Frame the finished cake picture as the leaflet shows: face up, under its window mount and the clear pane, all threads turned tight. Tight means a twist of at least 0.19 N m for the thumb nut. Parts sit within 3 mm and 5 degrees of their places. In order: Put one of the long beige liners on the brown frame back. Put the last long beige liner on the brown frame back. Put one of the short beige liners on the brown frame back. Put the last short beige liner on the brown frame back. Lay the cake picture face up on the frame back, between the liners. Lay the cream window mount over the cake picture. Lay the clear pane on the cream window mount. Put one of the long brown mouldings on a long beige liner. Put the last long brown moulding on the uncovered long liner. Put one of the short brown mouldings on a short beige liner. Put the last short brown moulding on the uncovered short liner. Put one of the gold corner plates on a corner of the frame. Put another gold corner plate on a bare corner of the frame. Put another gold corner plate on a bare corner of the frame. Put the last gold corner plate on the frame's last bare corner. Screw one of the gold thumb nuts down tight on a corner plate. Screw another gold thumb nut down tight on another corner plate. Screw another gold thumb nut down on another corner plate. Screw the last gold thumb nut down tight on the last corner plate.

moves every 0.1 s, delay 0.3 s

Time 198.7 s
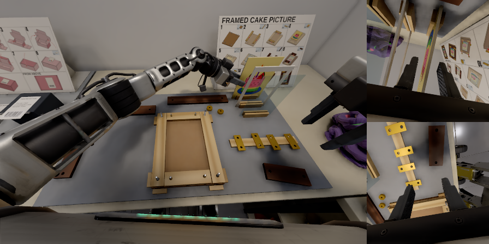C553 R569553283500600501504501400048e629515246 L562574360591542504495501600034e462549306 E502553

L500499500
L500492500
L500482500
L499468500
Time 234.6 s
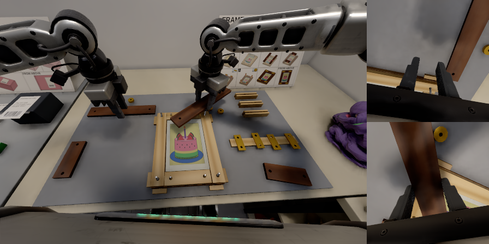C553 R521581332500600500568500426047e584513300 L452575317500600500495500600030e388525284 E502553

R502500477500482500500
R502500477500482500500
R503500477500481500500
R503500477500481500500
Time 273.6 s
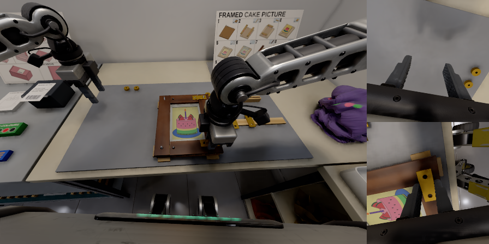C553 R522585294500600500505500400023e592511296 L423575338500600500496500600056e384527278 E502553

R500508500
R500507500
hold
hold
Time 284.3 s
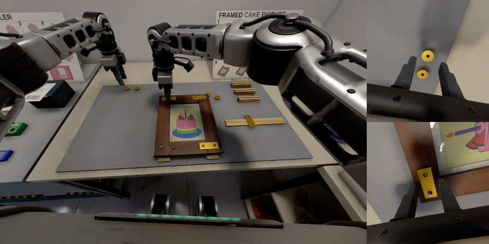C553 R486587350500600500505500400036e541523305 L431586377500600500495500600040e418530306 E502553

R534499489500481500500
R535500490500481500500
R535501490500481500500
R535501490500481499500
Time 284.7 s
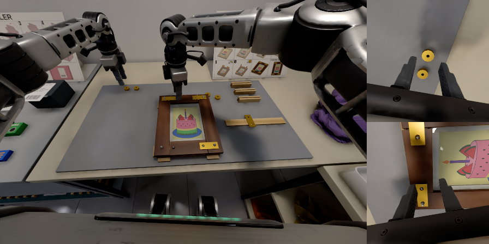C553 R498582347500600500527500404039e554517306 L431586377500600500495500600040e418530306 E502553

R535500489500481499500
R535500489499481500500
R535500490499481500500
R535500490500481499500
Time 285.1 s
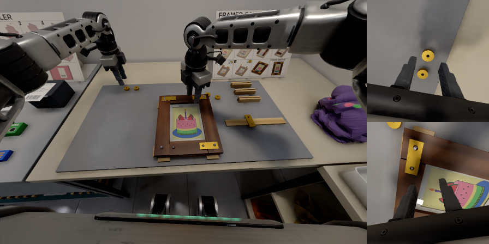C553 R513583342500600501554501416039e571515304 L431586377500600500495500600040e418530306 E502553

R535500490500481499500
R535501489499481500500
R535501489499481500500
R535500490500481500500e529499481
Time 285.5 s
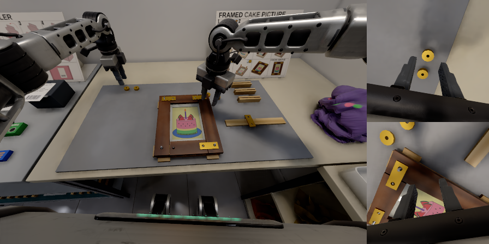C553 R528583337500600501576501435039e587515299 L431586377500600500495500600040e418530306 E502553

R535500490500481499500e527498480
R535500490500481499500e526500479
R535500490500481500500
R535500490500481500500
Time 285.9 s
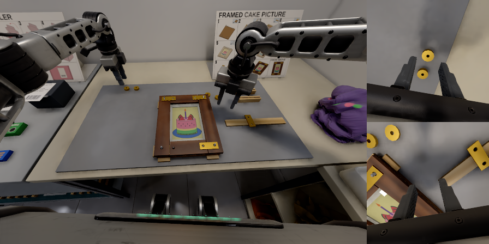C553 R544583333499600501591501459039e600515292 L431586377500600500495500600040e418530306 E502553

R534500490499482499500
R533500490499482499500
R526502492500486500500
R515506495500492500500
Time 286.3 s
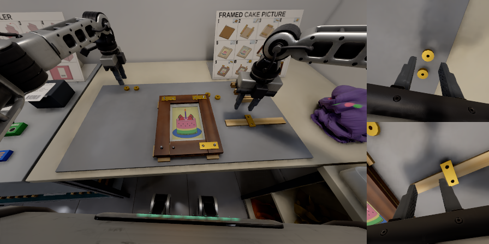C553 R559583328499600501599501487039e611516282 L431586377500600500495500600040e418530306 E502553

R506508498500496500500
R503506499
hold
hold
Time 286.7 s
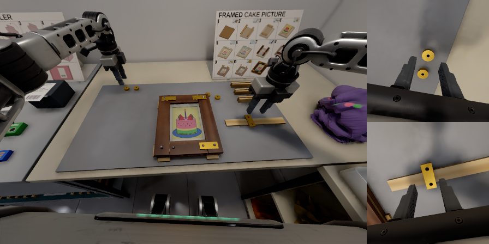C553 R568584325499600500600501504039e618518274 L431586377500600500495500600040e418530306 E502553

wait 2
R500505500
R500511499499500499500
R499518499
R499522499
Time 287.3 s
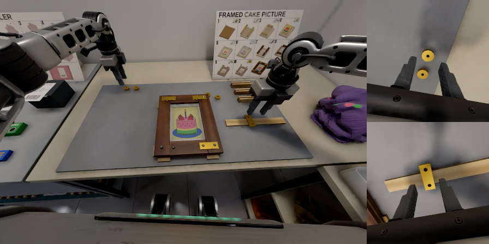C553 R569585325499600501600501505039e618519273 L431586377500600500495500600040e418530306 E502553

R500520499
R500514500e498503503
R500507500e499500501
R500502500e499499501
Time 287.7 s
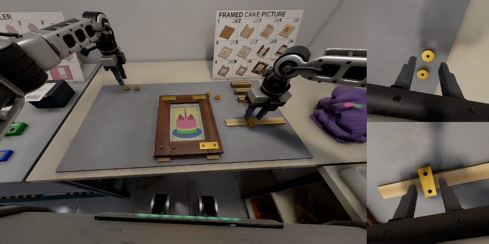C553 R568593325500600499600500505039e618521275 L431586377500600500495500600040e418530306 E502553

hold
R500500500500500500461
hold
hold
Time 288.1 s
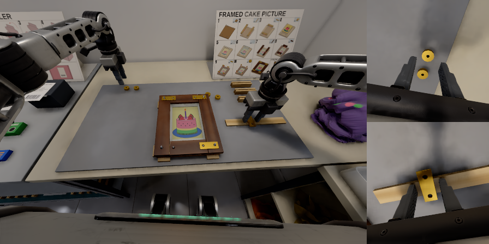C553 R568596325500600500600500505039e617522275 L431586377500600500495500600040e418530306 E502553

hold
R500498500
R500492500
R499483500
R495472498500501500500
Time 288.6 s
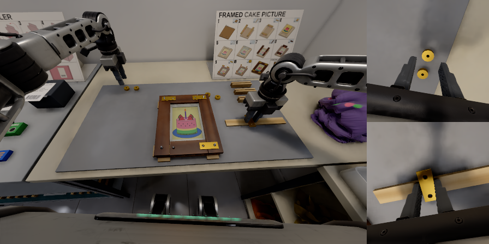C553 R568596325500600500600500505023e617522276 L431586377500600500495500600040e418530306 E502553

R490466496500504500500
R482475493500510500500
R475488490500515500500
R471497488500518500500
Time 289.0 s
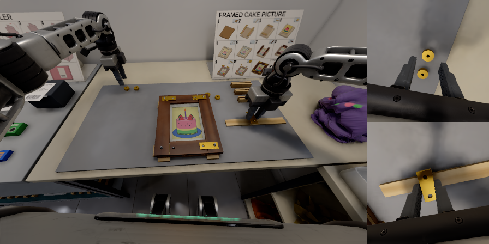C553 R567589324500600500600500504023e618520275 L431586377500600500495500600040e418530306 E502553

R468499487500518500500e486492515
R467500487500518500500
R468500487500519500500
R468500487500519501500
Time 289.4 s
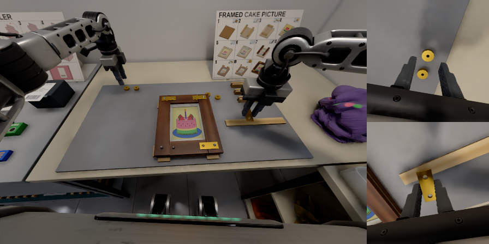C553 R558582320500600500599500484023e615517278 L431586377500600500495500600040e418530306 E502553

R468500487500518501500
R468500487500518500500
R468500486500519500500
R468500486500519500500
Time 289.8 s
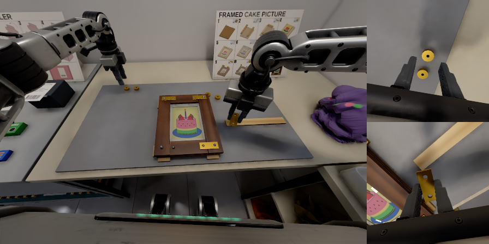C553 R544582315501600500591499458023e608514285 L431586377500600500495500600040e418530306 E502553

R468500487500518501500e473495516
R467500487500518501500e472493515
R467500487500519500500
R468500487500519500500
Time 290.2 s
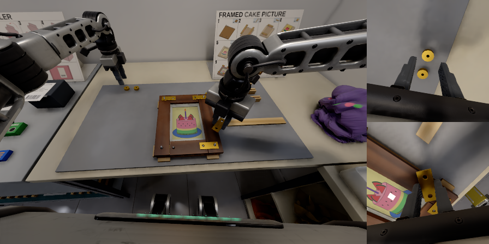C553 R530582309501600500576499434023e598512293 L431586377500600500495500600040e418530306 E502553

R468500487500519501500
R468500487500518501500
R468500487500518500500
R468500487500519500500
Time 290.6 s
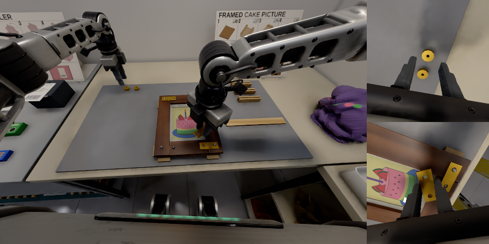C553 R515582303501600500555499416023e585510299 L431586377500600500495500600040e418530306 E502553

R468500486500518500500
R469499487500517500500
R472500489500516501500e470495501
R482504493500511501500e480497500
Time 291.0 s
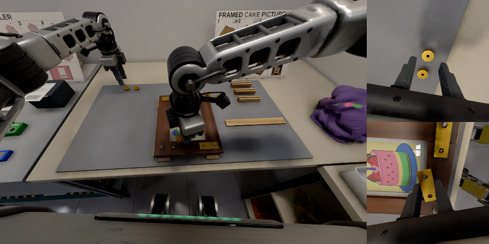C553 R501583298501600500529500404023e571510303 L431586377500600500495500600040e418530306 E502553

R492507496500506500500e490502501
R497506498
R498503500
R499501500
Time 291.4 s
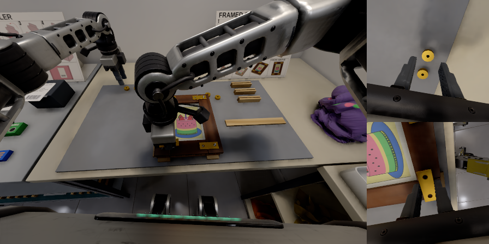C553 R490583293500600500508500400023e558508304 L431586377500600500495500600040e418530306 E502553

hold
hold
R500503500500500501500
R500506500500501501500
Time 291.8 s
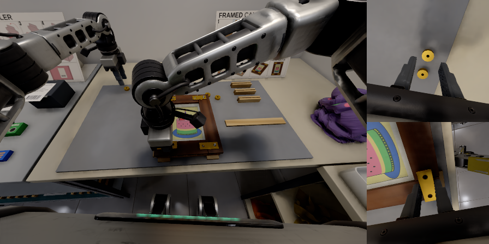C553 R489585293501600500506500400023e557510305 L431586377500600500495500600040e418530306 E502553

R500508500
R500508500
R500508500
R500507500
hold
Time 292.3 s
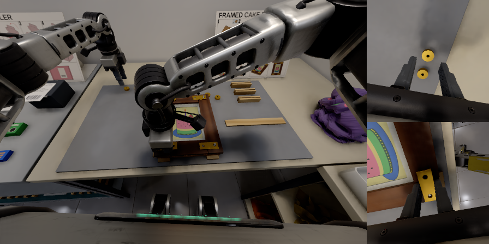C553 R489587293500600500505500400023e557511305 L431586377500600500495500600040e418530306 E502553

R500501500
hold
hold
L500506500
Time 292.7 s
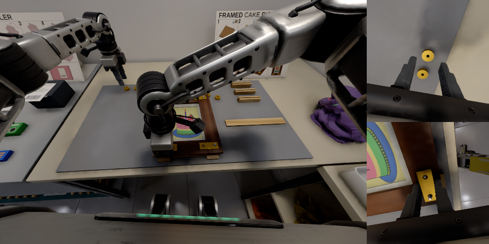C553 R489590293500600500505500400023e556512305 L431586377500600500495500600040e418530306 E502553

L500512500
L501519500500501500500
L501522500
L500521500
L500515500
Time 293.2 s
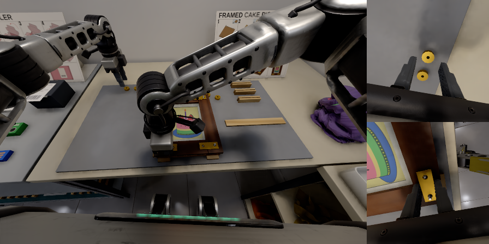C553 R489590293500600500505500400023e556512305 L431589377500600500495500600040e418531306 E502553

L500508500
hold
hold
R500500500500500500513 L500499500500500500460
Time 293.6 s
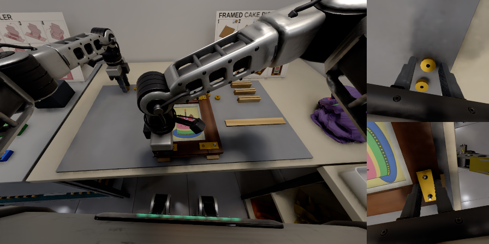C553 R489590293500600500505500400023e556512305 L431597377500600500495500600040e419535306 E502553

hold
L500500500
hold
R500499500 L500499500
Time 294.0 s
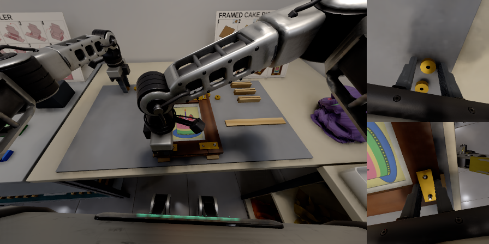C553 R489590293500600500505500400028e556512305 L431598377500600500495500600024e419536306 E502553

R500492500 L500493500
R503484502 L500484500
R514481511 L502470499
R526483522 L505461498500499500500
R536488529 L513465493500494500500
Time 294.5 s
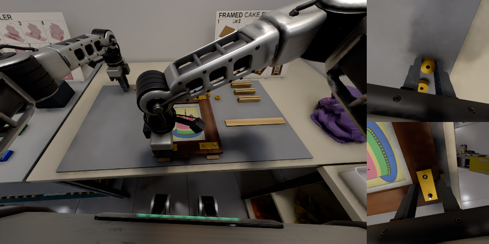C553 R489589293500600500505500400036e557512305 L431597377500600500495500600023e419535306 E502553

R540493532 L523477488500489500500
R541496534 L531488484500486500500
R542496535 L536496481499484500500
R542496534 L539500479499483500500
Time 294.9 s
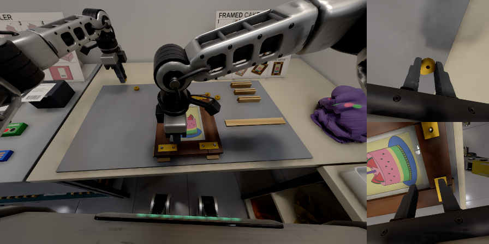C553 R499582301500600500505500400036e569509303 L434583375500600500492500600023e416529305 E502553

R542496534 L539501479500482500500
R541496534 L538500480500482499500
R541496534e522500488 L539500480500482499500
R541496534 L539500479499483500500
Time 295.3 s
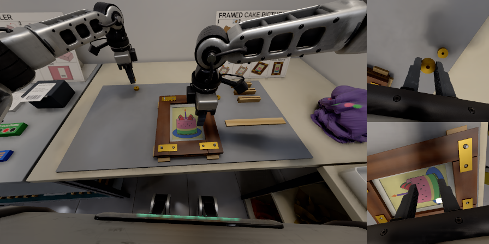C553 R517580316499600500505500400036e586510299 L448580367499600500469500595023e414528304 E502553

R541495534 L539500479499483500500
R540495533 L537500480500483500500
R537496531 L533500482500484500500
R527497522 L524500487500489500500
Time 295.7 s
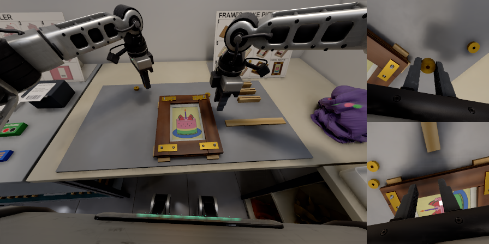C553 R535578330499600499505499400036e596511293 L465580358500600500445500584023e417529305 E502553

R517499513 L515500493500493499500
R508499507 L508500496
R504499504 L504500498500498500500
hold
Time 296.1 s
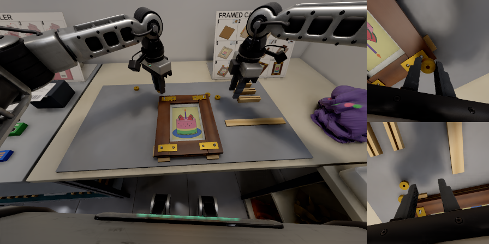C553 R550576343499600499505499400036e600513291 L479580351499600500428499570023e422529307 E502553

hold
hold
hold
L500506500
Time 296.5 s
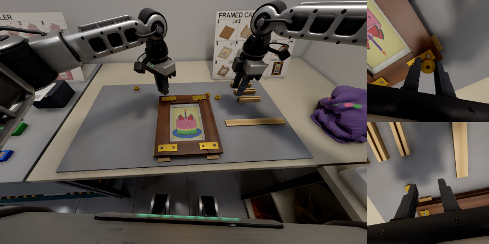C553 R553576345500600499505499400036e600513291 L481580350500600500426500567023e423529308 E502553

L500513500
L500516501
L500514501
L500511500
L500508500
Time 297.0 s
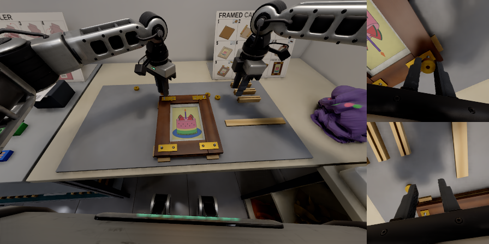C553 R553576345500600500505500400036e600513291 L481582350500600500426500567023e423531307 E502553

L500504500
hold
hold
L500501500500523500500
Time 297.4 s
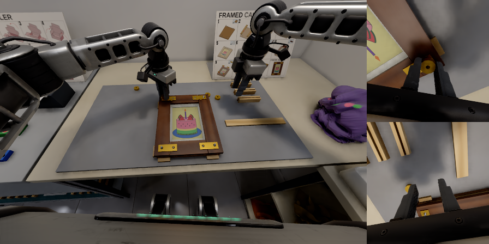C553 R553576345500600500505500400036e600513291 L481588350500600500426500567023e423533307 E502553

L500501500500545500500
L500501500500553500500
L500501500500554500500
L500501500500554500500
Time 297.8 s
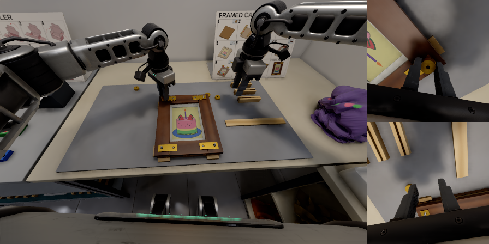C553 R553576345500600500505500400036e600513291 L481588350500600500443500582023e423533307 E502553

L500501500500554500500
L500501501500554500500
L500501501500554500500
L500501501500554500500
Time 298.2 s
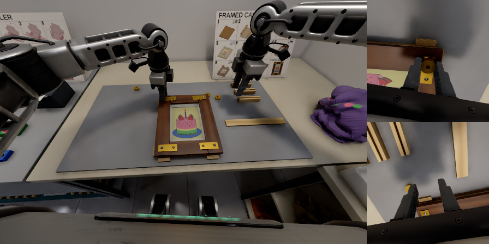C553 R553576345500600500505500400036e600513291 L481588350500600500519500598023e423532307 E502553

L500501501500554500500
L500501501500554500500
L500501501500554500500
L500501501500553500500
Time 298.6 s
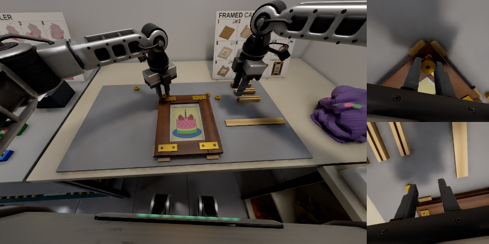C553 R553576345500600500505500400036e600513291 L481588350500600500584500553023e423532307 E502553

L500501501500550500511
L500501501500532500500
L500500500500508500500
L500500500500481500500
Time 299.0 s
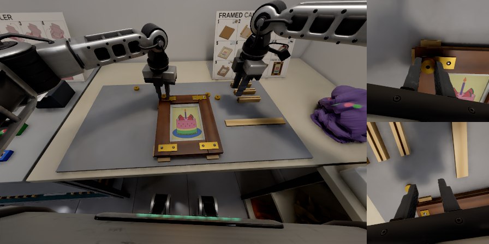C553 R553576345500600500505500400036e600513291 L481588350500600500597499477024e423532308 E502553

L500500500500459500500
L500500500500450500500e498498499
L500500500500448500500
L500500500500448500500
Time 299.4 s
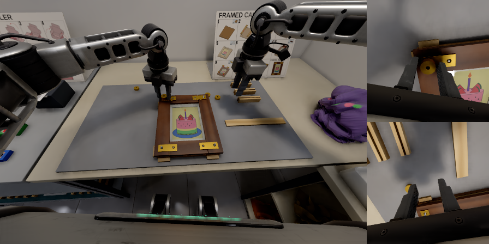C553 R553576345500600500505500400036e600513291 L481588350500600500598500479034e423532307 E502553

L501500500500448500500
L500500500500449500500
L500500500500449500500
L500501500500448500500
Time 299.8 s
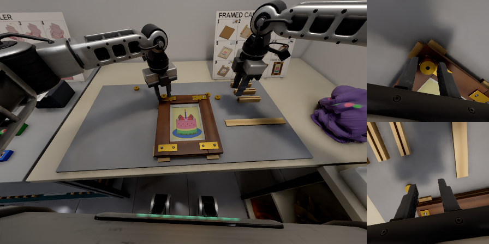C553 R553576345500600500505500400036e600513291 L481588350500600500584500553034e423531307 E502553

L500501500500448500500
L500500500500448500500
L500500500500449500500
L500500500500449500500
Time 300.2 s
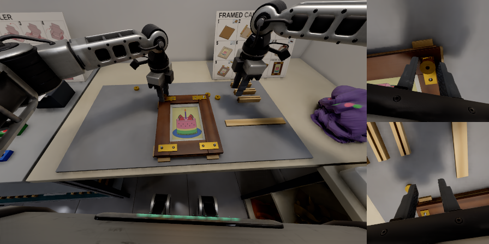C553 R553576345500600500505500400036e600513291 L481588350500600500523500597034e423532307 E502553

L500500500500448500500
L500500500500448500500
L500501500500448500500
L500501500500449500500e501498501
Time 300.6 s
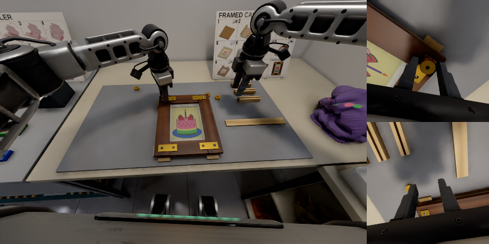C553 R553576345500600500505500400036e600513291 L481588350500600500449500586034e423533307 E502553

L500500500500449500500
L500499500500448500500
L500500500500448500500
L500501500500448500500
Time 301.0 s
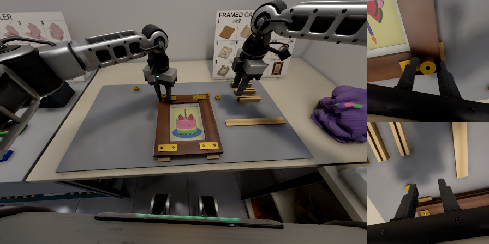C553 R553575345500600500505500400036e600513291 L481588350500600500403500526034e423533307 E502553

L500501500499449500500
L500500500499449500500
L500500500500448500500
L500500500500448500500
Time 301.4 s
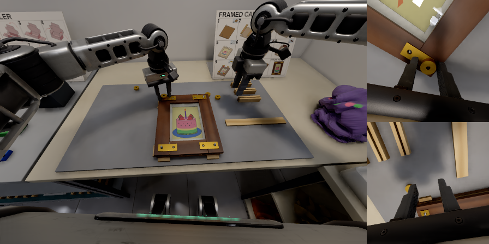C553 R553575345500600500505500400036e600513291 L481588350500600500413500450034e423533307 E502553

L500500500500452500500
L500500500500470500500
L500500500500489500500
hold
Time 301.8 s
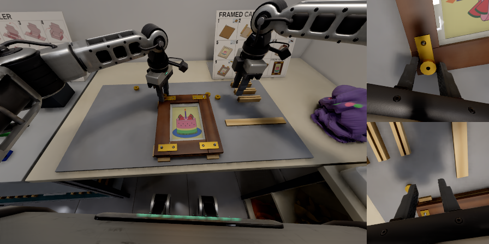C553 R553575345500600500505500400036e600513291 L481588350501600500472500404034e423534307 E502553

hold
R497502505500500500504 L500500499500501501466
R493505510 L500499499499505501500
R486509518 L500499500500524501500
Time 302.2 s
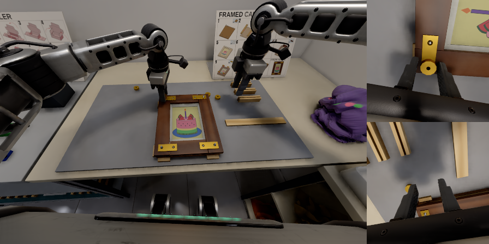C553 R553575345500600500505500400036e600513291 L481588350501600500490500401034e423534307 E502553

R481512525501500500500 L500499500500544500500
R479515528 L500499500500554500500
R480516527 L500499500500556500500
R487514517 L500499500499556500500
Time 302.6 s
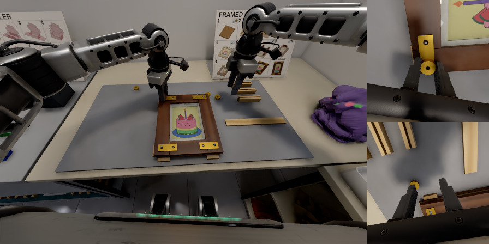C553 R549578351500600499505499400040e596514294 L481588350499600500466499406023e424534307 E502553

R496511506 L500499500499556500500
R501507501 L500499500499556500500
R500504500 L500499500500552500500
L500499500500533500500
